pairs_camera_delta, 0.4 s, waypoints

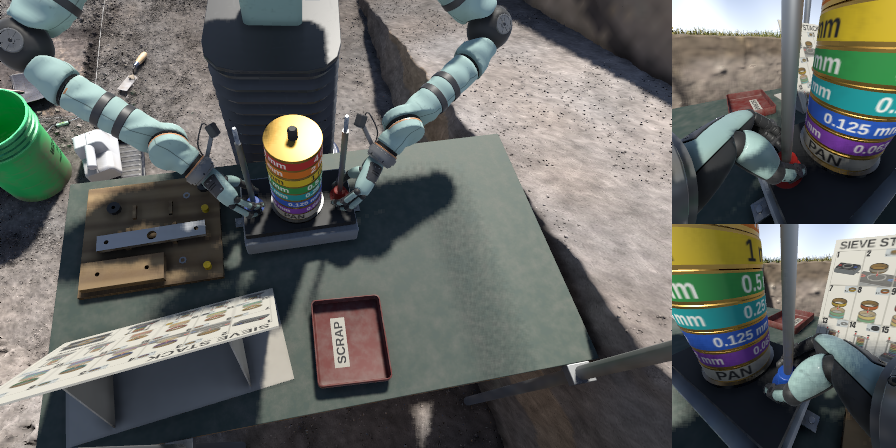R -173 -57 900, 63 12 76, 35 84 -42, 28, tips 15 21 104, 18 60 105, 4 64 106. L 2 -65 912, -74 31 60, -1 -89 46, 30, tips 14 -16 105, 18 -59 105, 4 -58 105. Base. Camera 1587, 4 -46 -89

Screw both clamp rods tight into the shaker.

R: position x=-26 y=+6 z=-2 rotation rx=+0.2 ry=+0.0 rz=+0.2 grip=+10 thumb thumb_x=-2 thumb_y=-8 thumb_z=+0 index index_x=+0 index_y=+5 index_z=+0 middle middle_x=-1 middle_y=+1 middle_z=-1 | L: position x=+26 y=+5 z=-1 rotation rx=+0.0 ry=+0.1 rz=-0.1 grip=+7 thumb thumb_x=-3 thumb_y=+1 thumb_z=-1 index index_x=+0 index_y=-6 index_z=+0 middle middle_x=+0 middle_y=-7 middle_z=+0
